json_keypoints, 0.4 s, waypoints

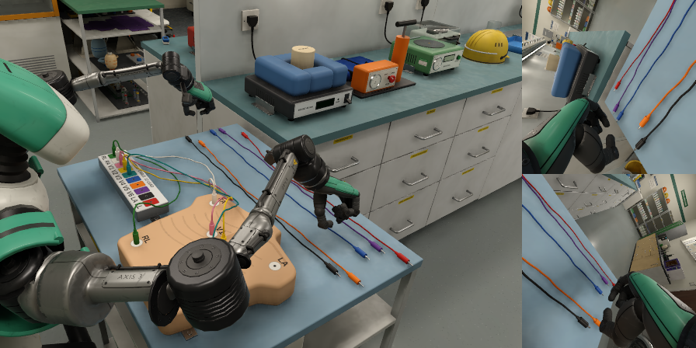R 669 -308 935, -2 -33 -94, 100 2 -3, 5, tips 17 32 107, 18 62 108, 7 43 74, -9 40 66, -21 39 59. L 675 342 938, 0 42 -91, -99 14 7, 6, tips 17 -32 107, 18 -62 108, 6 -44 74, -10 -40 66, -21 -39 60. Base. Camera 95 -792 1523, 51 68 -53, 82 -57 5
{"right": {"points": [671.2, -268.2, 1048.0, 656.1, -308.7, 935.3, 681.1, -308.1, 934.5], "thumb": [17.4, 32.3, 106.5], "index": [18.2, 61.6, 107.9], "middle": [6.6, 43.2, 73.9], "ring": [-9.5, 40.2, 66.2], "little": [-21.4, 39.1, 59.3]}, "left": {"points": [675.1, 292.1, 1047.4, 661.7, 343.9, 939.1, 687.5, 340.3, 937.4], "thumb": [17.3, -31.6, 106.8], "index": [17.8, -61.8, 108.1], "middle": [6.4, -43.5, 74.4], "ring": [-9.7, -40.0, 66.1], "little": [-21.3, -39.2, 59.5]}, "base": [0.0, 0.0, 0.000]}

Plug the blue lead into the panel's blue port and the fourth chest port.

{"right": {"points": [739.5, -250.6, 965.2, 726.2, -323.4, 869.9, 751.4, -323.7, 869.9], "thumb": [17.7, 32.4, 106.2], "index": [18.0, 61.4, 107.7], "middle": [6.5, 43.2, 73.8], "ring": [-9.5, 40.3, 65.8], "little": [-21.0, 39.2, 58.7]}, "left": {"points": [743.3, 288.7, 955.2, 733.5, 371.1, 867.5, 759.9, 370.3, 867.8], "thumb": [16.5, -31.3, 106.8], "index": [17.7, -61.5, 108.1], "middle": [6.4, -43.5, 73.7], "ring": [-9.7, -40.0, 65.6], "little": [-21.1, -39.2, 59.8]}, "base": [0.1, -0.1, 0.000]}
